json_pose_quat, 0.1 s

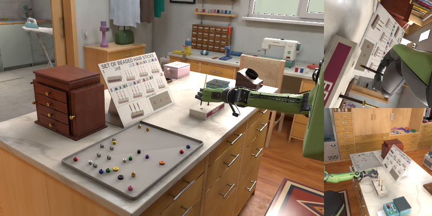R 582 -567 106, 69 -69 -21, 72 69 10, 0, tips 19 37 106, 19 54 108, 6 44 65, -10 42 57. Base. Camera 172 731 551, 40 -84 -36, -89 -44 4
{"arm": {"position": [0.582, -0.567, 0.106], "rotation": [0.592, 0.333, 0.702, -0.212], "gripper": 0.000, "thumb": [0.019, 0.037, 0.106], "index": [0.019, 0.054, 0.108], "middle": [0.006, 0.044, 0.065], "ring": [-0.010, 0.042, 0.057]}, "base": [0.000, 0.000, 0.000]}

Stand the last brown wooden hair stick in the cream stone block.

{"arm": {"position": [0.583, -0.566, 0.105], "rotation": [0.579, 0.344, 0.698, -0.244], "gripper": 0.001, "thumb": [0.019, 0.041, 0.105], "index": [0.020, 0.050, 0.106]}}
